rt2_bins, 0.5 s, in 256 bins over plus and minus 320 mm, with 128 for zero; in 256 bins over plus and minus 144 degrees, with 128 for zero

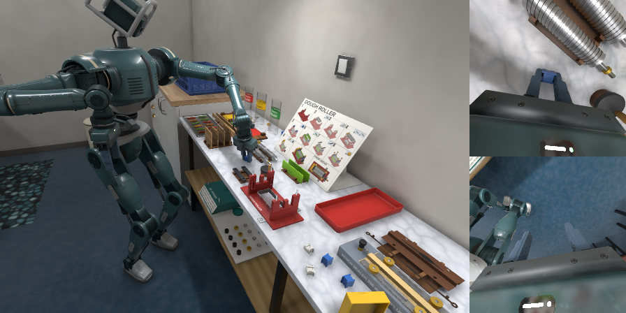R 269 -347 179, 0 1 -100, 51 -86 -1, 66. L 551 157 16, 7 25 -97, 96 -28 -1, 24. Base. Camera 908 -842 597, -34 81 -48, 91 41 4

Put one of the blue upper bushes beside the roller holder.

0 128 128 128 128 128 128 102 128 127 131 128 128 128 169 128 128 128
